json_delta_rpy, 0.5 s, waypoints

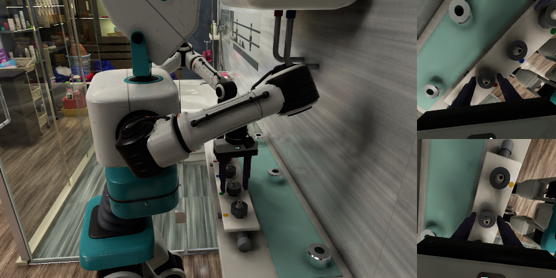R 322 -16 69, 0 0 -100, -100 4 0, 63. L 360 201 70, 0 0 -100, -74 -67 0, 63. Base. Camera 40 -802 614, 22 88 -41, 97 -25 -1

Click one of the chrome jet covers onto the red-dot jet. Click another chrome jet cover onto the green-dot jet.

{"right": {"position": {"x": 0.3, "y": -0.1, "z": 1.8}, "rotation": {"roll": 0.0, "pitch": -0.1, "yaw": 44.6}, "grip": 0.56}, "left": {"position": {"x": 3.9, "y": 4.6, "z": 30.1}, "rotation": {"roll": 0.0, "pitch": -0.1, "yaw": 24.4}, "grip": 0.57}, "base": {"forward": 0.1, "left": -0.1, "turn_left": 0.0}}
